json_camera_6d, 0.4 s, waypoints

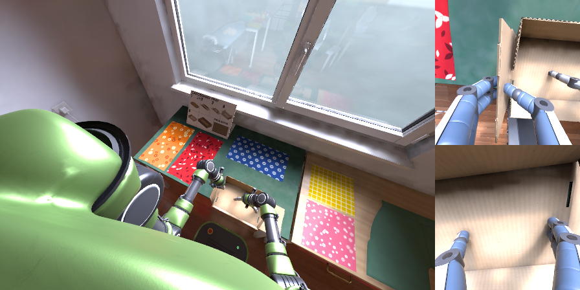R 184 386 940, 0 56 83, 89 37 -26, 126, tips 0 -75 146, 12 74 147, -12 74 146. L 1 264 917, 0 56 83, 89 37 -25, 0, tips 0 1 142, 12 -13 147, -12 -13 147. Base. Camera 1010, 0 -56 -83
{"right": {"position": [0.184, 0.386, 0.940], "rotation": [0.454, -0.740, 0.497, 0.891, 0.374, -0.257], "gripper": 0.126, "thumb": [0.000, -0.075, 0.146], "index": [0.012, 0.074, 0.147], "middle": [-0.012, 0.074, 0.146]}, "left": {"position": [0.001, 0.264, 0.917], "rotation": [0.450, -0.739, 0.502, 0.893, 0.375, -0.249], "gripper": 0.000, "thumb": [0.000, 0.001, 0.142], "index": [0.012, -0.013, 0.147], "middle": [-0.012, -0.013, 0.147]}, "base": [0.000, 0.000, 0.000]}

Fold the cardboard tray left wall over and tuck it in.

{"right": {"position": [0.184, 0.393, 0.944], "rotation": [0.454, -0.736, 0.502, 0.891, 0.375, -0.256], "gripper": 0.126, "thumb": [0.000, -0.075, 0.145], "index": [0.012, 0.073, 0.147], "middle": [-0.012, 0.073, 0.147]}, "left": {"position": [0.002, 0.262, 0.915], "rotation": [0.450, -0.738, 0.503, 0.890, 0.417, -0.184], "gripper": 0.000, "thumb": [0.000, -0.021, 0.126], "index": [0.012, 0.001, 0.142], "middle": [-0.012, 0.002, 0.142]}, "base": [0.000, 0.000, 0.000]}
